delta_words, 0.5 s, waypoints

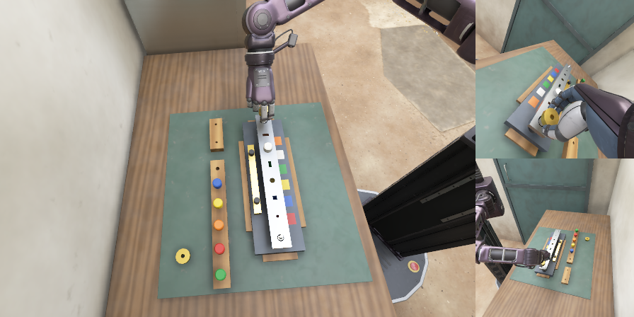R 51 499 392, -1 100 0, 7 0 -100, 24, tips 13 20 105, 21 57 105, 5 56 105, -8 35 47, -18 35 42. Base. Camera 599, -3 89 46, 100 3 0

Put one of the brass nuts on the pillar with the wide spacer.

R left 1 down 3 near 3 cw 1 tipright 1 close 15t501512497i499492498m500495498r500500500l500500500
